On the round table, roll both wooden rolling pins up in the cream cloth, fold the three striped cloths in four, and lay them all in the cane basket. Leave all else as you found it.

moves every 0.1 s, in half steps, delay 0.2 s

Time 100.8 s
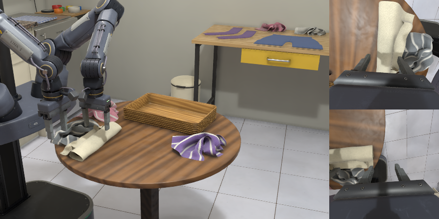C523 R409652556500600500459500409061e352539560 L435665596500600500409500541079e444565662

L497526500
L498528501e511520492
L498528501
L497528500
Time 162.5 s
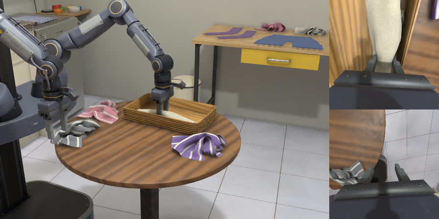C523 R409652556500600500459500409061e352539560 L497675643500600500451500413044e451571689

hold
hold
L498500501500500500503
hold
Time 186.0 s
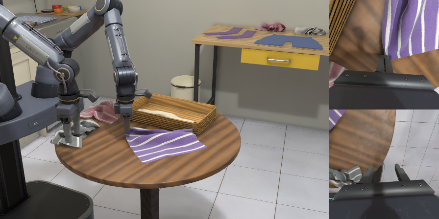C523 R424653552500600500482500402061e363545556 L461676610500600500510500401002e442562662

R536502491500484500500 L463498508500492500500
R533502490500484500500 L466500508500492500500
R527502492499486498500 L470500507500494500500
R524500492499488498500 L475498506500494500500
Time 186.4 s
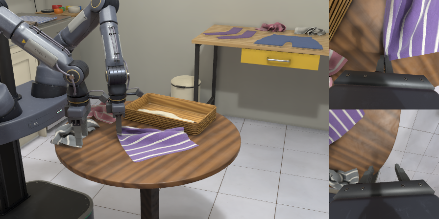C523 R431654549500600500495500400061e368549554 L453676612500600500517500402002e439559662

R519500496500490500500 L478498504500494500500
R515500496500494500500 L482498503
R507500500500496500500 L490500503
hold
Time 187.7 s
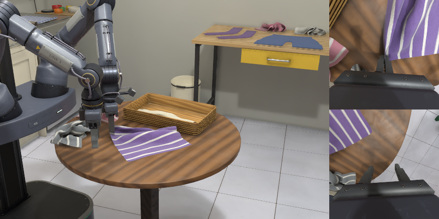C523 R443657551500600500511500401061e376554554 L446676613500600500522500402002e436556660

R548526541499482498500
R550530543499480498500
R547530540500482500500
R545530536502484499500
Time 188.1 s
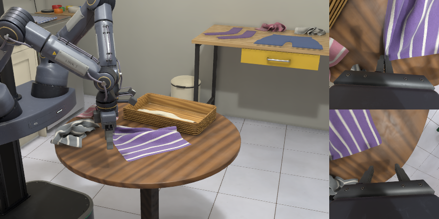C523 R452663559500600500523500403061e386560556 L446677613500600500522500402002e436556660

R538528534502484499500
R533526530499486498500
R524524522499490498500
R516524515499492498500
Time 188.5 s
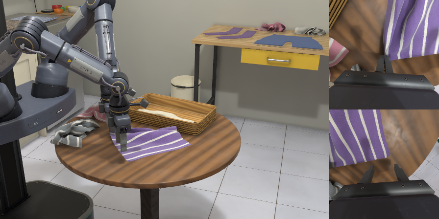C523 R462669566500600501535501406058e394568559 L446676613500600500522500402002e436556660

R507522510500494500500
R502520506
R501522504500498500500
R500520503
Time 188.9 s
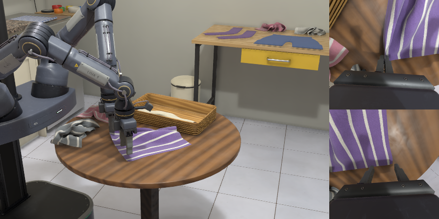C523 R465674569500600500540500408058e399572562 L446676613500600500522500402002e436556660

R500520503502498499500
R500518503502498499500
R500518503500498500500
R500514503
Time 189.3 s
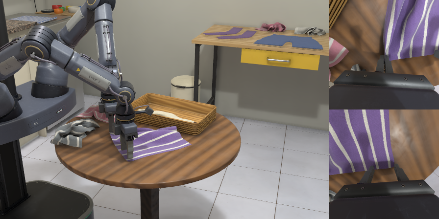C523 R465679569500600500541500409058e401575562 L446676613500600500522500402002e436556660

R498512501500498500500
R498508501
hold
hold
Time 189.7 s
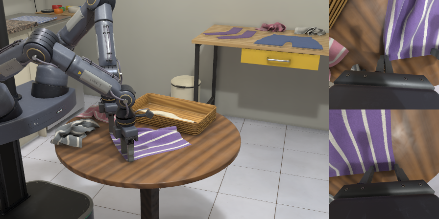C523 R465681570500600500542500409058e402577562 L446676613500600500522500402002e436556660

hold
R497504502500500500494
R496504505500500500490
R495504506
R495504506500500500490
R493504508500500500490
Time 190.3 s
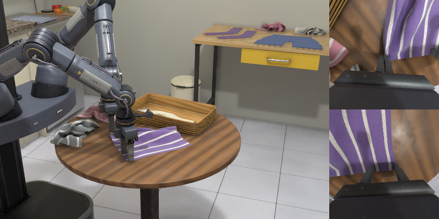C523 R465681570500600500542500409058e402577562 L446677613500600500522500402002e436556660

R495504506500500500490
R495504506
R495504506500500500494
R495504506
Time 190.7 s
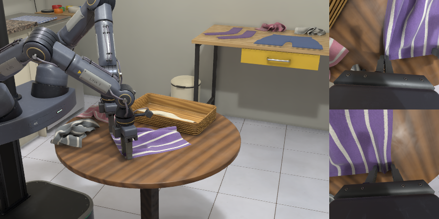C523 R465681571501600500542500409039e402576562 L446677613500600500522500402002e436556660

R495504506500500500495
R493504508
R495504506498498501495
R495504506
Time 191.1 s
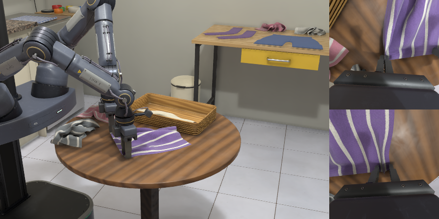C523 R464681572501600500542500409028e402576563 L446677613500600500522500402002e436556660

R495504506500500500495
R493504508
R494504505500500500495
R495504506
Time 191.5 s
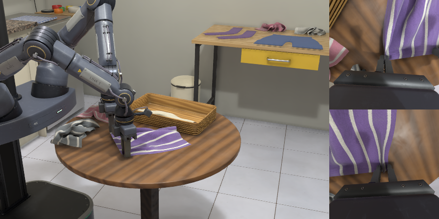C523 R464681573501600500542500409018e402576563 L446676613500600500522500402002e436556660

R495504506
hold
hold
hold
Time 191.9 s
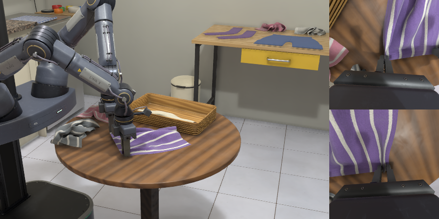C523 R464681574501600500542500409013e402575564 L446677613500600500522500402002e436556660

R495504504500500500493
R495504504500500500493
R497504502500500500493
hold
R496504501501500502495
hold
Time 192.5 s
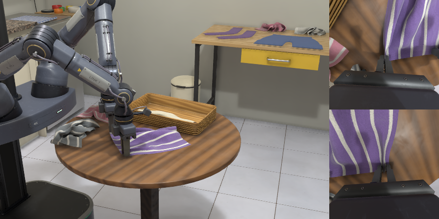C523 R463681574501600500542499409010e401575564 L446676613500600500522500402002e436556660

hold
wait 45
R494496499500502500500 L500494500500498500500
R493488500500504500500 L500486500500496500500
R493476500500506500500 L500480500
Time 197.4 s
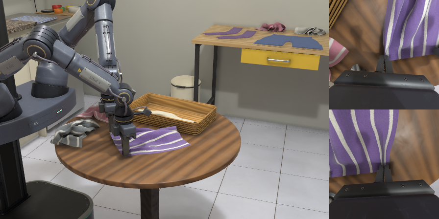C523 R463681574500600500542500409002e402575564 L446676613500600500522500402002e436556660

R493466500500506500500 L498478501500496500500
R492460499500508500500 L500476503500494500500
R489458498500508500500 L500474503500494500500
R489458498500508500500 L500472503500494500500
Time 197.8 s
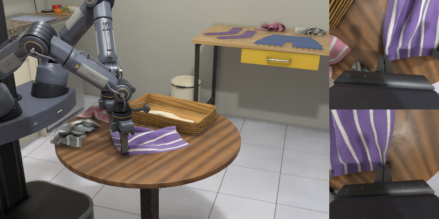C523 R462677574500600500539500408002e400572564 L447673613500600500525500403002e435554662

R489460498500508500500 L501470502e496490518
R489458498500510500500 L501468502500496500500e496490518
R487458500498510501500 L501470502e495490516
R487460500500510500500 L500470500e492490513
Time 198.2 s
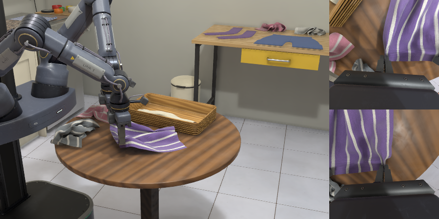C523 R460668574501600500533500406002e396566564 L447667613500600500528500404002e433552665

R486464498500512500500 L501470502500502500500
R483464498500512500500 L501466502499506498500
R482462499500512500500 L500464503500510500500
R482462499500514500500 L500464503500512500500
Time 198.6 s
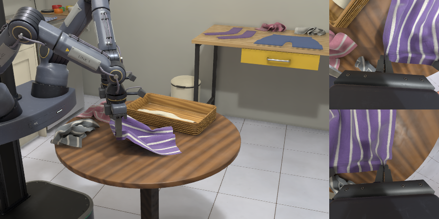C523 R458660573500600500525500403002e392561564 L448661613500600500528500404002e431549669

R480462500500516500500 L501464504500512500500
R478462501500516500500 L501462504500514500500
R477462500500514500500 L501462504500516500500
R477462500501516502500 L502460503500518500500
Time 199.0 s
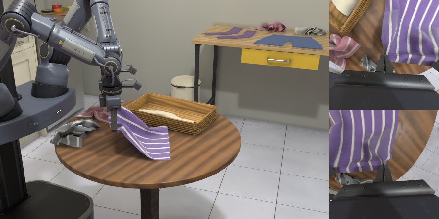C523 R454653573501600500515500401002e387556565 L448653614500600499520499402002e429547673

R477460500500516500500 L502458503500520500500
R478462501500516500500 L502460503502520499500
R478462501500516500500 L500462503502520499500
R478464501500516500500 L500462503500518500500
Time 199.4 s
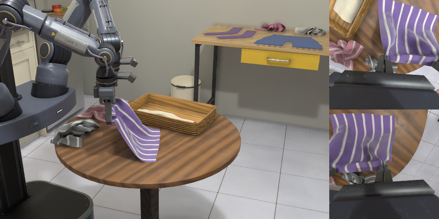C523 R450645573501600500504500400002e381551565 L449645615500600499506499400002e427545677

R480464503500514500500 L502462503500518500500
R481464504500514500500 L502462503500516500500
R481464504500514500500 L501464502500516500500
R482466506500514500500 L501464502500514500500
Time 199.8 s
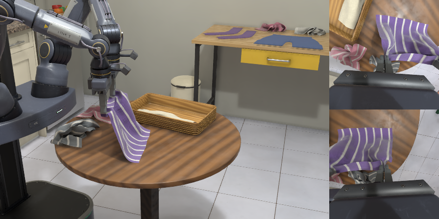C523 R446638573501600500493500400002e375546566 L449637615500600500493500400002e425543680

R484464505500514500500 L501466502500514500500
R484464505501514502500 L503464500500514500500
R484464505500514500500 L503462500500516500500
R482462506498516501500 L503462500500516500500
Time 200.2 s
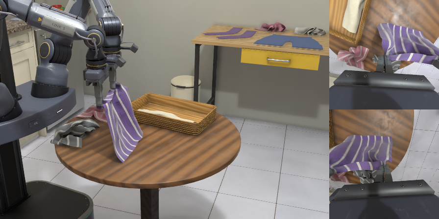C523 R442630574501600500483500401002e370543567 L450630615500600500483500401002e423542682

R482462506500516500500 L503462500500514500500
R483462508500514500500 L503462500500514500500
R483462508500514500500 L503462500500514500500
R485462506500514500500 L504464499500514500500
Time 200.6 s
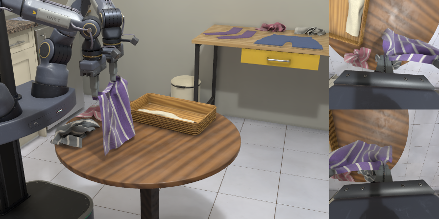C523 R439623575501600500472500404002e365540569 L451623615500600500473500404002e422541684

R485466506500514500500 L504466499500514500500
R486468505500512500500 L504468499500514500500
R486470505500512500500 L501470502500512500500
R488474504500510500500 L503474500499510498500
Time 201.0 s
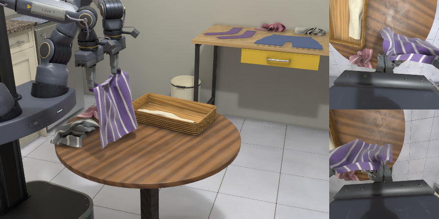C523 R436616577501600500463500407002e361538570 L452615615499600500463499407002e421541685

R488476504500510500500 L502476499499508498500e505502504
R491480504500508500500 L502482499500508500500
R494486502 L501486502
R496492501500502500500 L500492500500504500500
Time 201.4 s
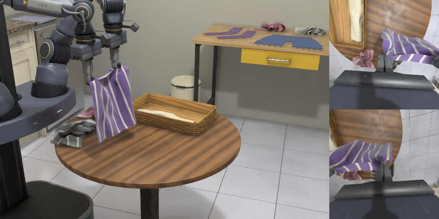C523 R434611577500600500456500410002e357537570 L453610615500600499457499410002e420540686

hold
hold
hold
hold
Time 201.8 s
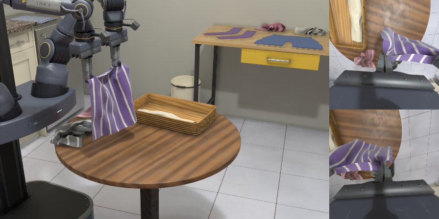C523 R434609578500600500455500411002e357536571 L453609615500600499454499411002e421541686

hold
hold
hold
hold
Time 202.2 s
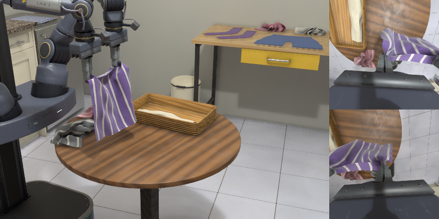C523 R434609578500600500455500411002e357536571 L453609615500600499454499411002e421541686

hold
hold
hold
hold
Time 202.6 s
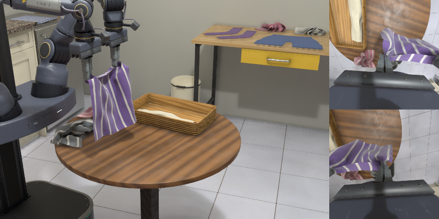C523 R434609578500600500455500411002e357536571 L453609615500600499454499411002e421541686

hold
hold
hold
hold
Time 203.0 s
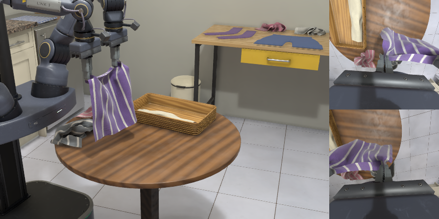C523 R434609578500600500455500411002e357536571 L453609615500600499454499411002e421541686

hold
hold
hold
hold
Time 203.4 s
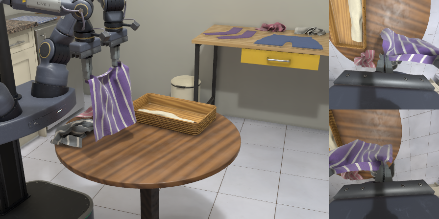C523 R434609578500600500455500411002e357536571 L453609615500600499454499411002e421541686

hold
R491502504 L491502504
R482508509 L482508509
R475512514 L475512514
R469516516 L469516516
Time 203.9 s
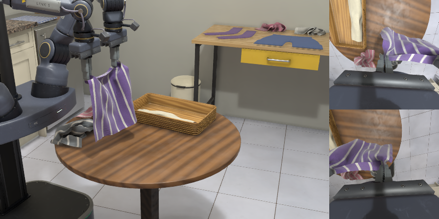C523 R433610578500600500455500411002e356536571 L452610615500600499454499411002e421540686

R468518517 L468518517
R466520518 L465520516
R468520517 L468520517
R471522514 L471522514
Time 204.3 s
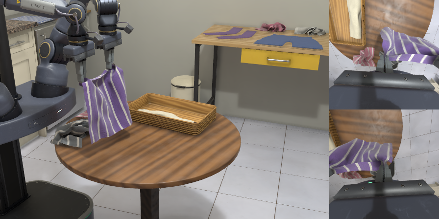C523 R427613581501600500455500411002e352535571 L446613618500600499454499411002e418539689

R478522511 L478520511
R486522508 L486522508
R492520503 L492522503
R497522500 L498522501
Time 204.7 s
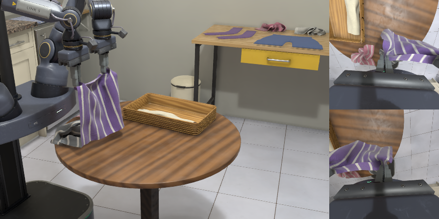C523 R422618584500600500455500411002e349534571 L441618621500600499454499411002e415538692

R500524497 L502522499
R502524499 L502524499
R502522499 L502524499
R503522498 L503522498
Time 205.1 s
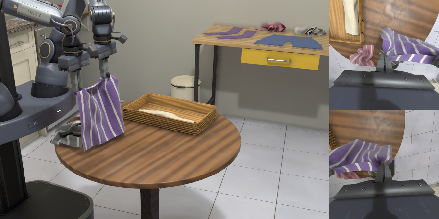C523 R422623584500600500455500411002e350535571 L441623621500600499454499411002e416538691

R508520497 L508520497
R512518493 L512518493
R518516491 L518516491
R523516488 L523514488
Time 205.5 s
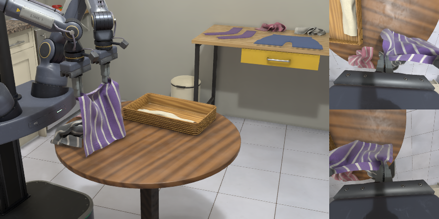C523 R423628583500600500455500411002e353535570 L443628620500600499454499411002e418539689

R529514486 L529514486
R532514483 L532514483
R534514482 L534516482
R536514481 L536516481
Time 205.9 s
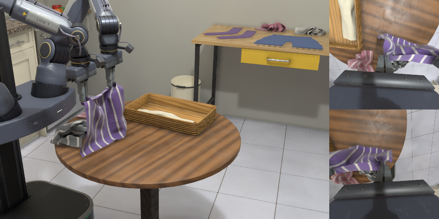C523 R429631580500600500455500411002e358537570 L448631617499600499454499411002e422541686

R536516481 L536514481
R535516484 L534514482
R532516483 L532516483
R532518483 L532518483
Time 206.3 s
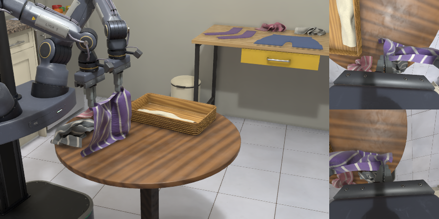C523 R437635576500600500455500411002e366540569 L456634613499600499454499411002e428545681

R532520483 L532520483
R534522482e536526488 L534522482
R534520482 L534522482
R534520482 L534520482
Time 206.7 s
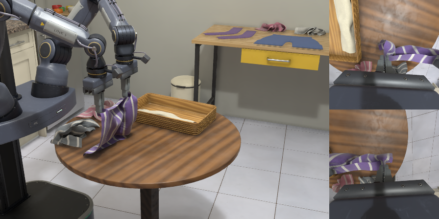C523 R444639573500600500455500411002e373544569 L463639610499600499454499411002e432549676

R535520484 L534520482e527530480
R532522483 L532520483
R531520484 L531520484
R531520484 L529520486500500497500
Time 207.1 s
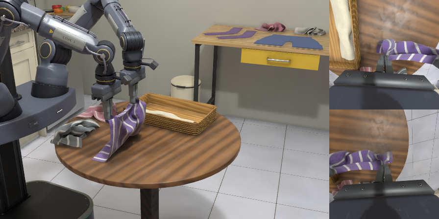C523 R451643569500600500455500411002e380549567 L470643606499600499454499411002e437554672

R531520484 L529520486
R529520486 L530520483
R529520486 L529520486
R528520484 L529520486
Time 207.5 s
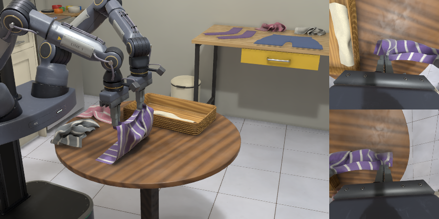C523 R458648565500600500455500411002e386555566 L477648603500600500455500411002e441559668

R528520484 L529520486
R529520486 L528520484
R528520487 L526520485
R525518486 L525518486
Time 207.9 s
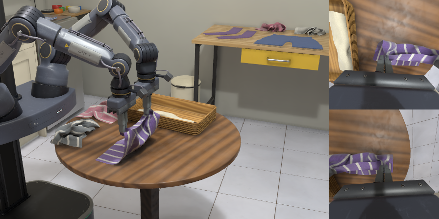C523 R464652562500600500455500411002e392560565 L483652599500600500455500411002e445565663

R522516489 L522516489
R518514491 L518514491
R515510494 L514510492
R511506494 L511506494
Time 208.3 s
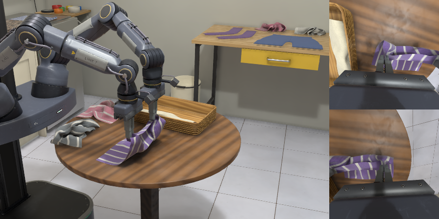C523 R470656559500600500455500411002e396566565 L489656597500600500455500411002e447571659

R505504496 L505502496
hold
R498498501 L498498501
hold
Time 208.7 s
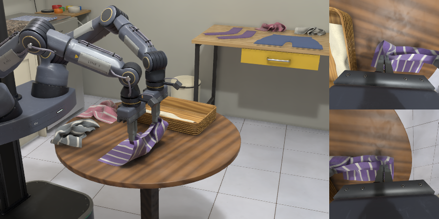C523 R472658558500600500455500411002e399570565 L491658595500600500455500411002e448574657

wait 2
R491498504 L494500505
R484500509500502500500 L486500508
R478500514 L480500513500502500500
R475502516 L476502515
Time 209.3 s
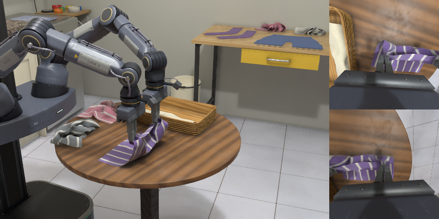C523 R471658559500600500455500411002e398569565 L490658596500600500455500411002e448574657

R472504516 L473504518
R472504516500502500500 L473502518
R472504516 L473504518500502500500
R472504516500502500500 L475504516
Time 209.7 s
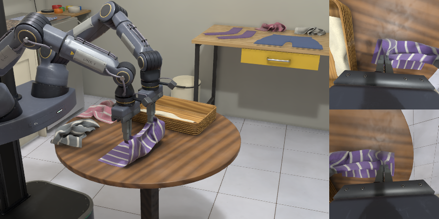C523 R466659562500600500454500411002e396565565 L486659599500600500454500411002e447570660

R474506515 L476506515501502502500
R475506514500502500500 L480506513e502498513
R477510512 L480510513500502500500
R478512514500502500500 L480514513
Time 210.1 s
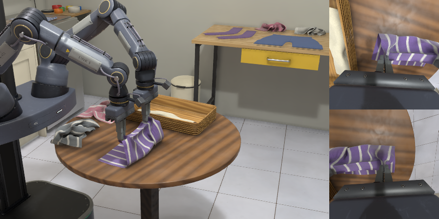C523 R461660565501600500453500412002e393562566 L481660602500600500453500412002e446567663

R478514514500502500500 L478514511500502500500
R480514513500502500500 L480514510500502500500
R478516511 L483514510
R481514512500502500500 L484516509500502500500
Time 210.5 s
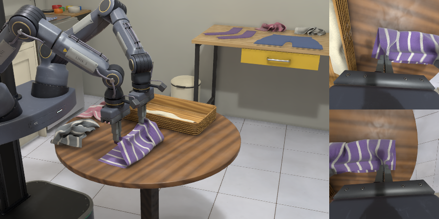C523 R456663568500600500452500412002e392560566 L477663604500600500452500412002e446566665

R483516510 L484516509
R484516509500502500500 L486516508500502500500
R484518509 L487518510
R486518511500502500500 L489518508500502500500
